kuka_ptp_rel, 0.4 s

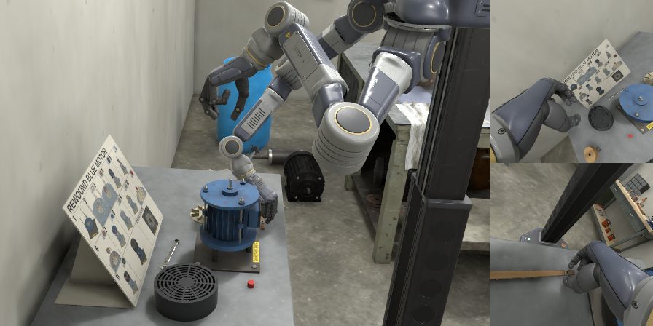R joints 32 45 -112 46 99 -69 -136, 327 -157 26, 0 0 -100, -87 49 0, 10, tips 15 29 124, 15 64 125, 6 44 75, -10 40 66, -21 39 59. L joints 54 74 -70 123 55 -92 48, 443 164 472, 2 1 -100, -98 17 -2, 26, tips 15 -27 124, 24 -67 125, 7 -67 125, -10 -40 66, -21 -39 59. Torso joints 819. Base. Camera 406 1308 898, -1 -90 -43, -100 -2 5

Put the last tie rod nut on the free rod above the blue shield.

R: PTP_REL {A1 -1.44, A2 -0.94, A3 0.93, A4 -2.53, A5 0.21, A6 0.23, A7 -1.39}
R: GRIP(10.1)
L: GRIP(26.3)
